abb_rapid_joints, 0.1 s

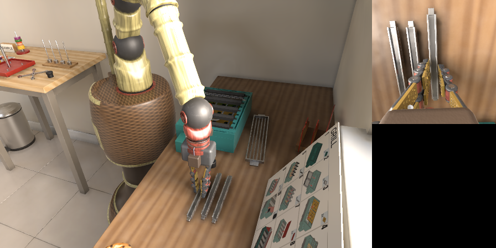R joints 84 26 34 82 0 38 48, 89 -600 807, 0 0 -100, -73 68 0, 15. Torso joints 181. Base. Camera -136 -1169 1458, 27 79 -55, 93 -36 -6
MoveAbsJ [84.4,26.2,33.8,82.2,0.0,37.6,48.3], vmax, fine, tool0;
g_MoveTo 15.3;
Set_torso [181.0];
Set_base [0.0,0.0,0.0];

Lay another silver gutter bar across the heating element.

MoveAbsJ [84.4,25.4,33.5,82.5,0.0,38.3,48.4], vmax, fine, tool0;
g_MoveTo 8.2;
Set_base [0.1,-0.1,0.0];
